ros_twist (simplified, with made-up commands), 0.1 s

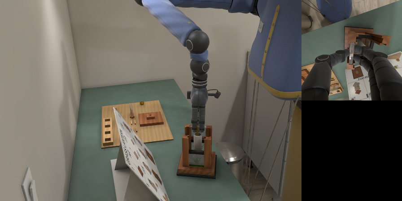R 460 113 177, 2 6 -100, 28 96 6, 9, tips 0 -17 177, 15 15 178, -15 14 179. Base. Camera 707 1293 850, -4 -91 -41, -100 7 -6

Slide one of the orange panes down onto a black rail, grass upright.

twist: {linear: {x: 0.000, y: 0.000, z: 0.000}, angular: {x: 0.00, y: 0.00, z: 0.00}}
gripper: {position: 0.014}
thumb: {thumb_x: 0.000, thumb_y: -0.019, thumb_z: 0.002}
index: {index_x: 0.000, index_y: 0.014, index_z: 0.002}
middle: {middle_x: 0.000, middle_y: 0.014, middle_z: 0.002}
cmd_vel: {linear: {x: 0.000, y: 0.000}, angular: {z: 0.00}}
